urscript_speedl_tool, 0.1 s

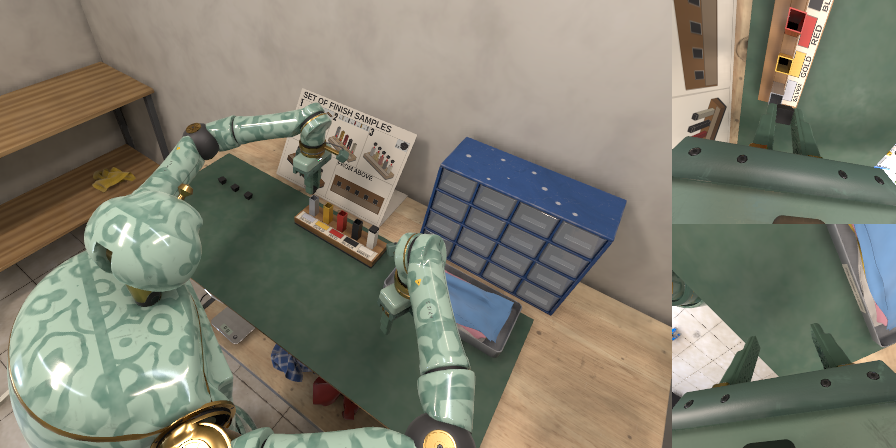R 168 722 426, 0 100 0, 85 0 53, 66. L -32 730 846, 0 100 0, -57 0 -82, 20. Base. Camera 884, 3 72 69, 100 -5 0

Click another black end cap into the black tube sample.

speedl(in_tool([0.000, 0.000, 0.000, 0.00, 0.00, 0.00]), a=5) # right
rq_move(101) # right
speedl(in_tool([0.176, -0.017, -0.001, -0.02, -0.01, 0.05]), a=5) # left
rq_move(230) # left
set_base([0.000, 0.000, 0.00])
